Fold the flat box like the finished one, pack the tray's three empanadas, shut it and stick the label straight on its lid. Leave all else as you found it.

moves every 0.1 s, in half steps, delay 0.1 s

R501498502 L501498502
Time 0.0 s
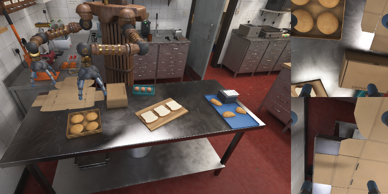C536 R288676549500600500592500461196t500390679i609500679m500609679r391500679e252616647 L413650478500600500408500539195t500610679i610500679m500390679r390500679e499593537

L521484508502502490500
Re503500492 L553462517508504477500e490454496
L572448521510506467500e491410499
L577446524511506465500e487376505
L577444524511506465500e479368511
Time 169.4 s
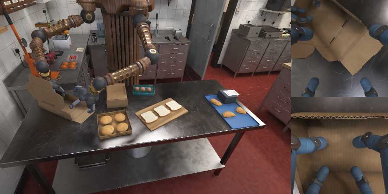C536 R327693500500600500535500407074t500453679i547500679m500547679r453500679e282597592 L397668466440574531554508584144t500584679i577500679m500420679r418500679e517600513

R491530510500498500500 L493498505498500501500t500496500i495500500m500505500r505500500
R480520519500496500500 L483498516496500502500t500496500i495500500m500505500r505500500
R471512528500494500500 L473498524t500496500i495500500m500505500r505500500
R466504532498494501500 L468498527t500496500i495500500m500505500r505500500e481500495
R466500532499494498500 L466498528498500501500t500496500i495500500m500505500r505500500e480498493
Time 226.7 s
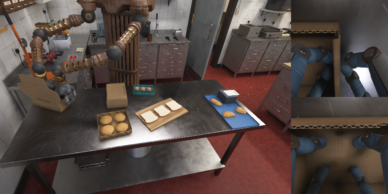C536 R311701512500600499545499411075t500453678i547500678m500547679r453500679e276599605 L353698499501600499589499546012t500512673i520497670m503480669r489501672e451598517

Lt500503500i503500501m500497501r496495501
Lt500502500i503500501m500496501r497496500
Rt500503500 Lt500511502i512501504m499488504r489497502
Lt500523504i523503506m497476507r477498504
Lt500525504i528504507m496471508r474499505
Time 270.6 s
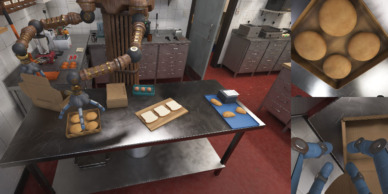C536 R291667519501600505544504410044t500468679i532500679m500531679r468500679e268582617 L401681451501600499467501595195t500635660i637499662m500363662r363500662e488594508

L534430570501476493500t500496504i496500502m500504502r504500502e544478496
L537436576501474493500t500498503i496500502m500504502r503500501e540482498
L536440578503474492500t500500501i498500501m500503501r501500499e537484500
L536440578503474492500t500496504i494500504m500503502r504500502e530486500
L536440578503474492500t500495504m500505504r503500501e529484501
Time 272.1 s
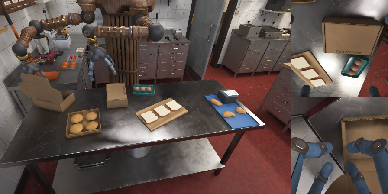C536 R291667519502600505544504410044t500468679i532500679m500531679r468500679e268583617 L429628513518598505413513548195t500614676i614500676m500387677r385500676e521556508

Lt500497502r504500502
L502498504t500498502i498500501
Lt500497501i492500503m500507503r507500503
Lt500494502i488500504m500512504r511500504
Li491500503m500509503r508500503
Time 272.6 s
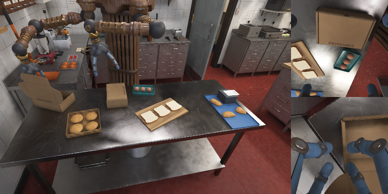C536 R291667518501600505544504410044t500468679i532500679m500531679r468500679e268582617 L431624518520598507411515543195t500611679i609500679m500391679r391500679e522554509

Lt500499500i499500500m500501500r501500500
Lt500502499i507500498m500494498r494500498
Lt500504499i509500497m500491497r492500497
hold
hold
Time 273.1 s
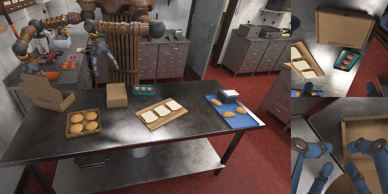C536 R291667519501600505544504410044t500468679i532500679m500531679r468500679e268582617 L431624519520598507411515543195t500608679i607500680m500394680r394500680e522554509

hold
hold
L488504498501514502500t500495500i497500500m500503500r502500500e483486496
L474512496503530503500t500490500i492500500m500509500r508500500e469474494
L470514495503534503500t500488500i488500500m500512500r512500500e466484493
L470512495502534504500t500490500i489500500m500512500r511500500
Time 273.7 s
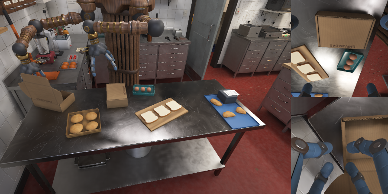C536 R291667519501600505544504410044t500468679i532500679m500531679r468500679e268582617 L429625518520598506416514553191t500605679i606500679m500394679r394500679e518550508

L469510494502536506500t500493500i489500500m500511500r511500500
L472512495502536506500t500495500i489500500m500512500r511500500
L472514495502534504500t500495500i489500500m500512500r511500500
L471514497502534504500t500494500i489500500m500512500r511500500
L470512495502534504500t500493500i489500500m500512500r511500500
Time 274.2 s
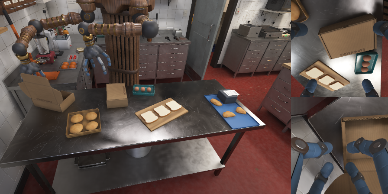C536 R291667519501600505544504410044t500468679i532500679m500531679r468500679e268582617 L419629516518598502438509578159t500592679i588500679m500413679r412500679e510553506

L470512495502534504500t500492500i489500500m500512500r511500500e472512495
L470514495502534504500t500491500i489500500m500512500r511500500e470508495
L470514495502534506500t500491500i489500500m500512500r511500500e472510497
L472512495504534505500t500491500i488500500m500512500r512500500
L472512495503534503500t500491500i488500500m500512500r512500500
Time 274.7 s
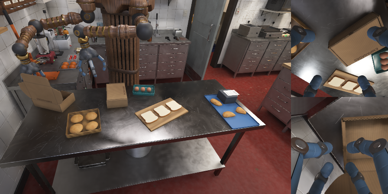C536 R291667519501600505544504410044t500468679i532500679m500531679r468500679e268582617 L410633514515599499468506594129t500579679i571500679m500431679r429500679e503556504

L472512495502534504500t500491500i488500500m500512500r512500500
L470512495502536506500t500489500i488500500m500512500r513500500
L470512495502536506500t500488500i487500500m500512500r513500500
L472512495502534504500t500488500i487500500m500512500r513500500
L472512497502534504500t500488500i487500500m500512500r513500500e471506499
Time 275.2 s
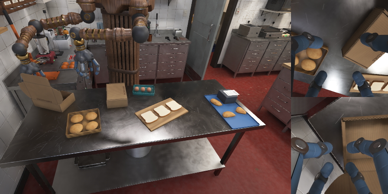C536 R291667519501600505544504410044t500468679i532500679m500531679r468500679e268582617 L400637512512599498502502600095t500564679i553500679m500449679r447500679e496560504

L470512495502534504500t500487500i487500500m500513500r513500500
L469514494502534504500t500487500i487500500m500512500r513500500
L467516494502534506500t500487500i494500500m500506500r507500500
L464518492502534506500t500487499i494500499m500505499r506500499
L459522491502534504500i498500499m500502499r502500499e466530502
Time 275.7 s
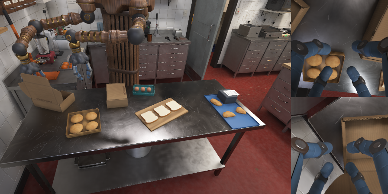C536 R291667519501600505544504410044t500468679i532500679m500531679r468500679e268582617 L391642510508600497535500594058t500544679i535500679m500466679r465500680e489563504

L452528490502534504500t500495497i487500495m500512495r513500495e456538504
L446534486502536504500t500499500i498500500m500501500r501500500e452534505
L438540483502536504500t500499500i498500499m500502499r502500499e442526507
L434542483502534506500t500490497i489500495m500511495r511500495e437526510
L431544482502534506500t500500501i503500501m500497501r497500501e436526512
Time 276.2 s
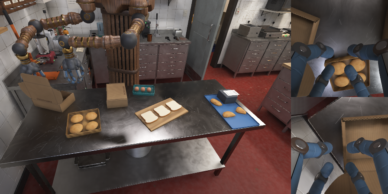C536 R291667519501600505544504410044t500468679i532500679m500531679r468500679e268582617 L376651505505600498564498576044t500535678i529500678m500471677r471500678e477571505

L431544482502534506500t500501501i501500501m500498501r499500501
L431546482502534506500t500496499i494500498m500506498r506500498
L436542482500532504500t500500501i504500502m500496502r495500502
L460524489500520504500t500498499i498500499m500502499r501500499
Lt500503502i508500503m500492503r492500503
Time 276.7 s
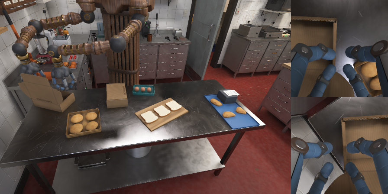C536 R291667519501600505544504410044t500468679i532500679m500531679r468500679e268582617 L356664500501600501586498551032t500529677i524500676m500477675r477500676e459579509

hold
Lm500495502
L503498503498500501500
hold
R505516496498498501500 L498520501
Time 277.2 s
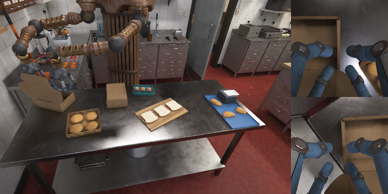C536 R291667519501600505544504410044t500468679i532500679m500531679r468500679e268582617 L355664499500600501587500549043t500532679i531500678m500469678r469500679e458580510

R512546486496492500500 L498556496e481526510
R516564482494490501500 L499576494
R513564484494492502500 L501572491498498501500
R509556490494496502500t500502499i497500499m500497499r503500499e513530484 L502562495t500498499i498500499m500502499r502500499
R507548495t500505498i493500497m500492497r507500497 L501552497t500495498i494500497m500506497r507500497
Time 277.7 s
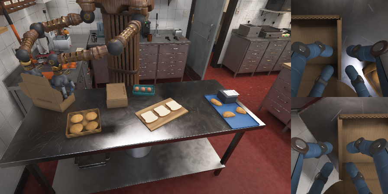C536 R293680515501600502549501413044t500468679i532500679m500531679r468500679e270589614 L353679498501600500587499549043t500532679i531500678m500469678r469500679e455587512

R501542497t500501500i498500499m500497499r502500499 L502544499t500499499i498500499m500502499r502500499
R501542497t500505498i493500497m500493497r507500497 L502542499t500496498i493500497m500507497r507500497e483522512
R504532498t500508497i488500495m500488495r512500495 L502534499t500492497i488500495m500512495r512500495
R503514501t500499501i501500501m500501501r499500501 Lt500489495i484500492m500516492r516500492
Rt500501500i499500500m500499500r501500500 L501500502t500491496i488500494m500512494r512500494
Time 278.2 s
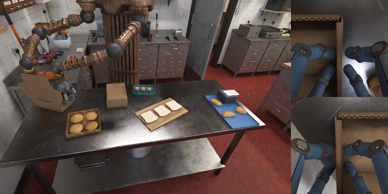C536 R293692513501600501549500413029t500474676i524500675m500522676r477500675e273596613 L353692497500600500587500550030t500526676i523500675m500477675r477500675e453593514

Rt500494503i509500505m500511505r490500505 Lt500508504i512500506m500488506r488500506
Rt500502502i501500503m500500503r499500503 Lt500508505i510501506m499490506r492498505
Ri500500502r500500502 L503496501t500502501i501501501m499499501r500499500
Rt500505500i496500500m500495500r504500500 Lt500490495i486500493m500514493r514500493
Rt500506500i495500500m500494500r506500500 Lt500488495i483500492m500517492r517500492
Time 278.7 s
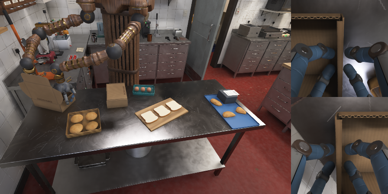C536 R293693513500600500549500413032t500474679i526500679m500525680r474500679e273596613 L353692497500600500587500550032t500526677i525500677m500475677r476500677e453593515

R503498501t500506500i495500500m500494500 Lt500502503i508500504m500492504r491500504
Rt500505500i495500500m500494500r505500500 Lt500507504i507501504m499493504r493498504
Ri495500500m500493500r506500500 Lt500502500i499502500m499501500r502498499
Rt500500499i495500500m500498499r506500500 Lt500491495i485500493m500515493r516499493
Ri494500499r501500499 Lt500489495i484500492m500516492r517500492
